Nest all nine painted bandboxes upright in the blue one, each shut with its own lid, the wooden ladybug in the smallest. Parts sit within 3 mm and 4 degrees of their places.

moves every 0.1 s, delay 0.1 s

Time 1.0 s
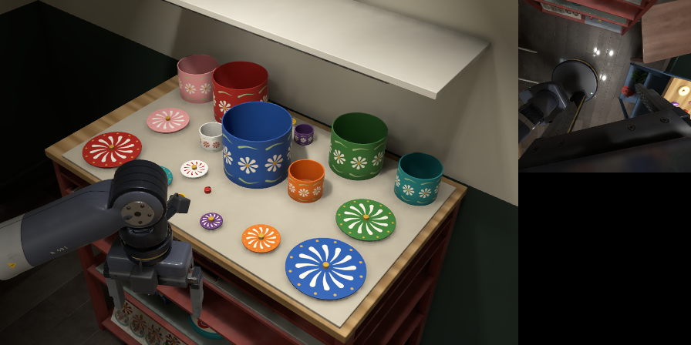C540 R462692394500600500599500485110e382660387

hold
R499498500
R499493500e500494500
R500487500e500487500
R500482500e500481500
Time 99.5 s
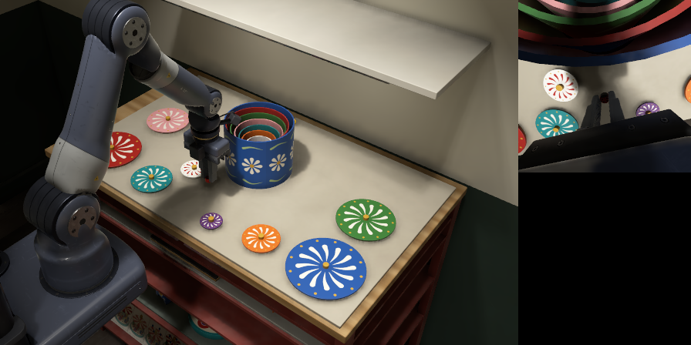C540 R470749542500600500578500437016e436625501

R510451508500501500500
R512451510500501500500
R515453512500502499500
R518461514
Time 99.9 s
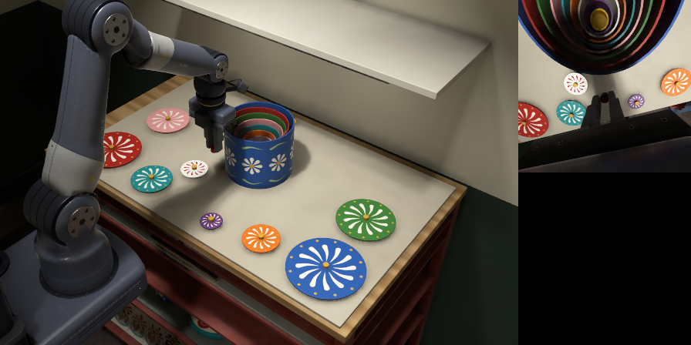C540 R475725547501600501576500435016e430619492

R522470516500501500500
R526487519500501500500
R529503521500502500500
R530519523
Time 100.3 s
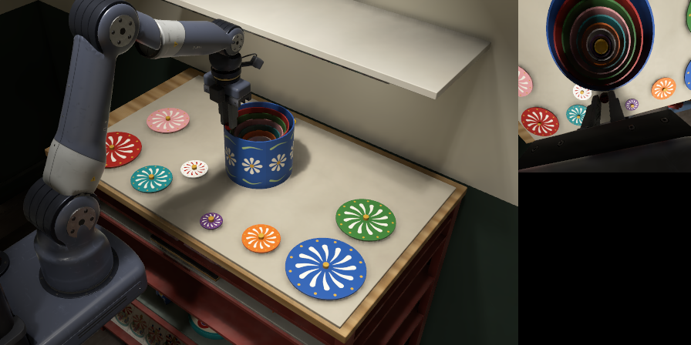C540 R486719555500600500575500434016e436623497

R529530522501501500500
R526536519
R521536515
R516532512500501499500
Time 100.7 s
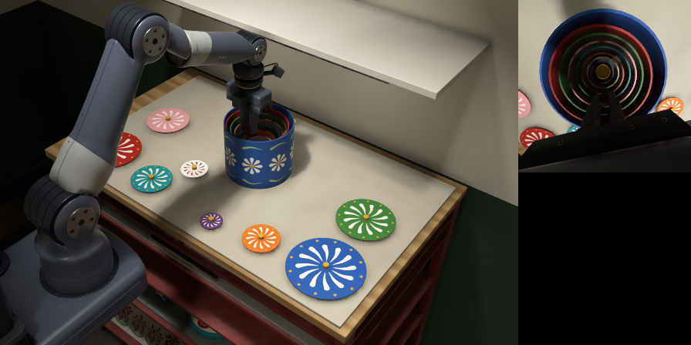C540 R497733564500600501574500433016e447634508

R511527508500501500500
R507521505
R504515502
R501507501
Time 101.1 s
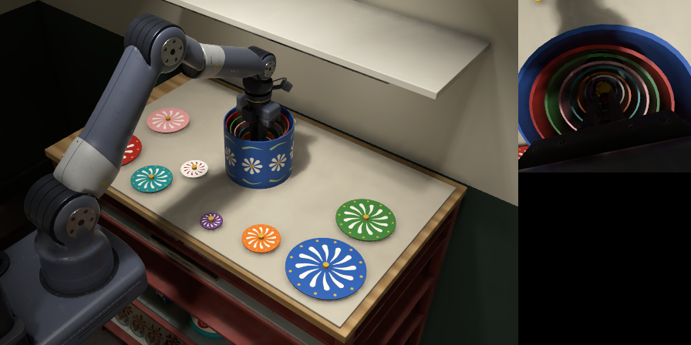C540 R501743566500600500574500432016e451641512

R500503500
hold
hold
hold
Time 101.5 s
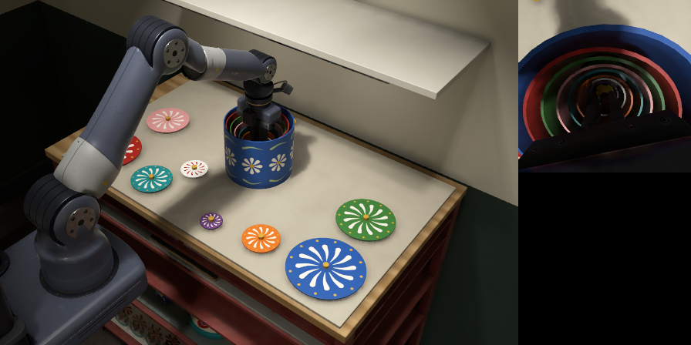C540 R501744567500600500574500432016e452642513

R499500498
R499502499
R499504499
R500505499
R500505499
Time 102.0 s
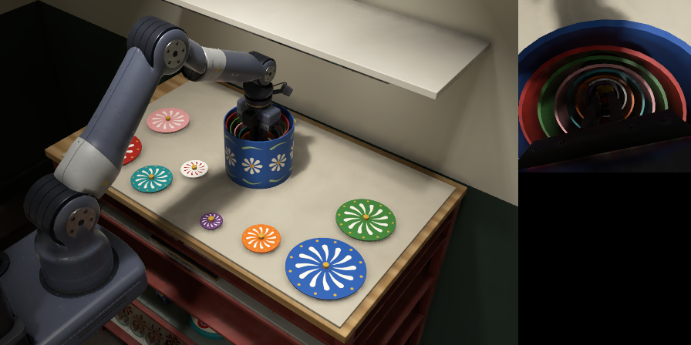C540 R501746567500600500574500432016e452642513

R500505499
R499505499
R499504499
R500503499
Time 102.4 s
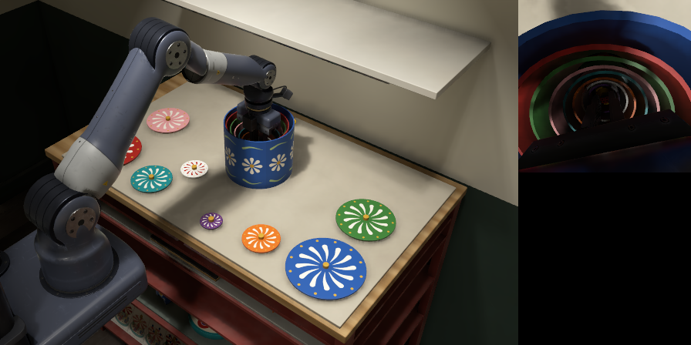C540 R501748567500600500574500432016e453643514

R500502499500500500510
R500501499500500500505
hold
hold
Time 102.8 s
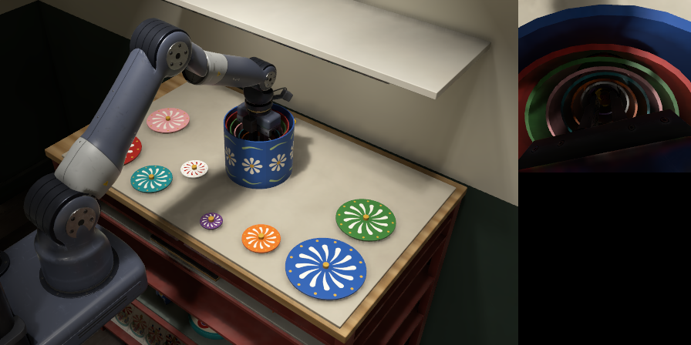C540 R501749567500600500574500432021e453644514

hold
hold
R499493499
R499487499
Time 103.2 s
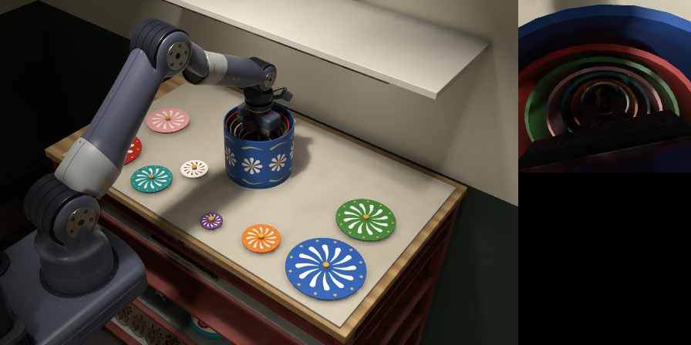C540 R501748567500600500574500432021e453643514

R499484499
R500486499
R500491499
R500495499
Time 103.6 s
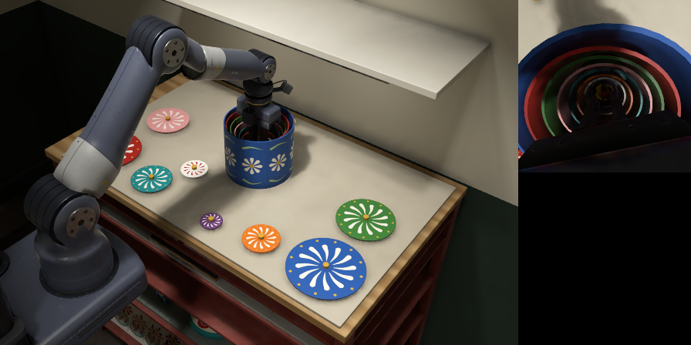C540 R501743567500600500574500432021e452641513

hold
hold
hold
R501490496501499499500
R504479492502498498478
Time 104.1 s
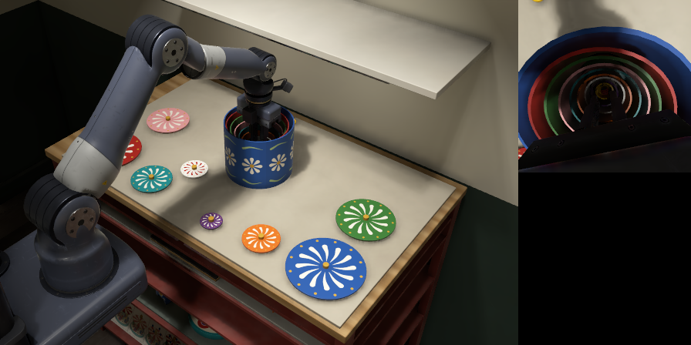C540 R501742567500600500574500433021e451640512

R510471487504497496500
R515469484506496495500
R519470484506496496500
R519475487504496496500
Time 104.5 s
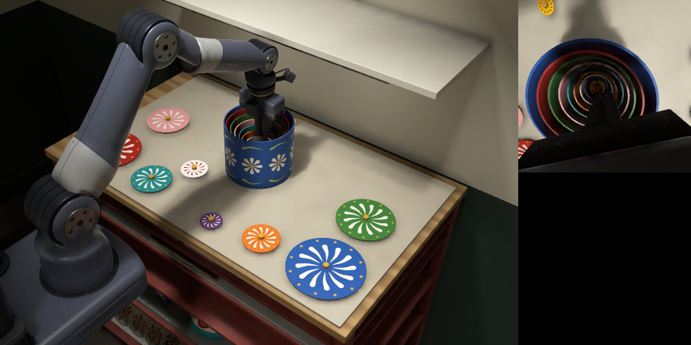C540 R505732562505600506577500436004e449634505

R517487490503496497500
R512498493502497498500
R507507496
R502511498
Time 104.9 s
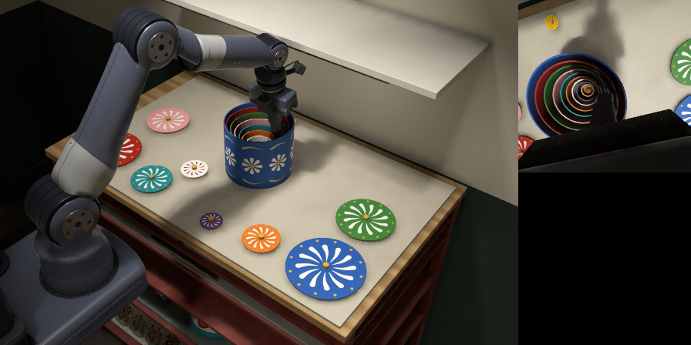C540 R512726558509599512580500440000e449632501

R503508497
R505503495
R505500495
R503499497
